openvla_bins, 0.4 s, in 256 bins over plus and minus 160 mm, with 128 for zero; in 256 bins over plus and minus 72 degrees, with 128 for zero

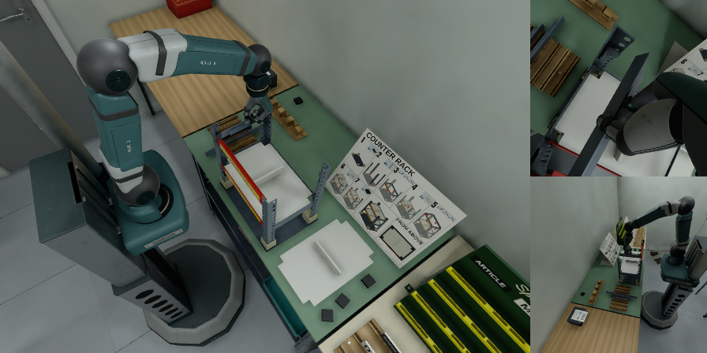R -57 -170 965, -55 63 55, 74 6 68, 0, tips 35 54 117, 21 48 122, 5 40 64. Base. Camera 1908, 0 -54 -84

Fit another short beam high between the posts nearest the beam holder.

128 129 131 128 128 129 0 128 128 128 128 128 128 128 128 128 128 128 128
